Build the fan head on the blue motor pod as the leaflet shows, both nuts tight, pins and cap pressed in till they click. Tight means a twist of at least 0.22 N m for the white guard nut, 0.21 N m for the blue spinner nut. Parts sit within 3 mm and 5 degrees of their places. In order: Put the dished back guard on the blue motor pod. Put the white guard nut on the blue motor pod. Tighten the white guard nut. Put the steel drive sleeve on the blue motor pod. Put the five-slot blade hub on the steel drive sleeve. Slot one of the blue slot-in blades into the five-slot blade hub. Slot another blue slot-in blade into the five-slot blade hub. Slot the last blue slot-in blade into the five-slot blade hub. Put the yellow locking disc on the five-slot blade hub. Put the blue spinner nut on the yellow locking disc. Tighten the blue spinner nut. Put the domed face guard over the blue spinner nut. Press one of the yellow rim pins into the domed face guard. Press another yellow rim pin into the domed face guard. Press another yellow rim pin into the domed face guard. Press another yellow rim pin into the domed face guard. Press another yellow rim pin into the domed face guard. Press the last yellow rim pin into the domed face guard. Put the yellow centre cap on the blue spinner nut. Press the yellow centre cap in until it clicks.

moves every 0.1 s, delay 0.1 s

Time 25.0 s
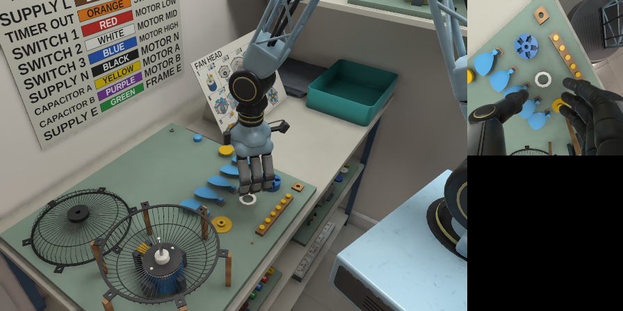C538 R513661429501600500529500404061t500457676i530541677m500541678r470541678e557489403

R501523502
R500514501
hold
R500501499
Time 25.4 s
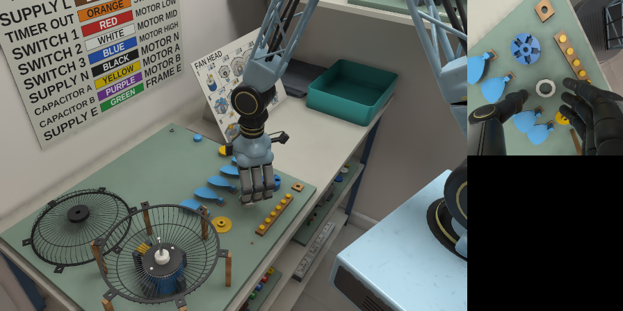C538 R513668430500600500530499404061t500457676i530541677m500541678r470541678e553494408

hold
hold
R500506500
R500512499
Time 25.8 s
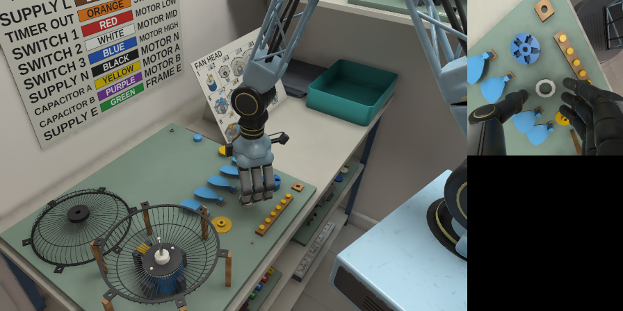C538 R514669430500600500530500404061t500457676i530541677m500541678r470541678e553494408

R500515500
R500515500
R500514500
R500511500
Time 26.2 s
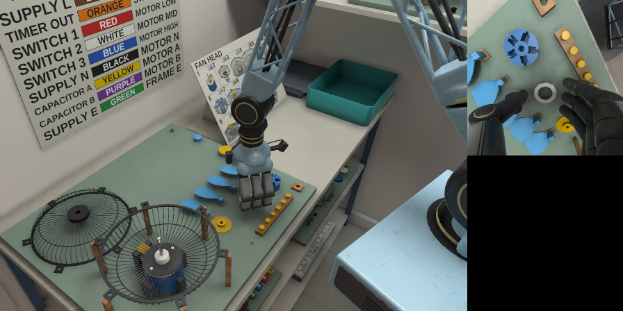C538 R514675430500600500529500404061t500457676i530541677m500541678r470541678e549498410

R500506499
hold
hold
hold
